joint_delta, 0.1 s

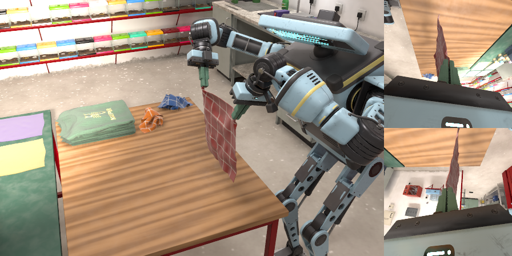R joints 132 50 -83 102 118 -66 -42, 522 -129 1163, 21 64 -74, -96 0 -27, 2. L joints 124 40 -67 100 101 -87 -30, 522 127 1157, 23 -42 -88, 97 -1 25, 2. Torso joints 417. Base. Camera 1009 1005 1693, -31 -81 -50, -93 37 -2

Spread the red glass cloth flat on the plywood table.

R500501501499501499498498 L500499500500499500501498 B500504500
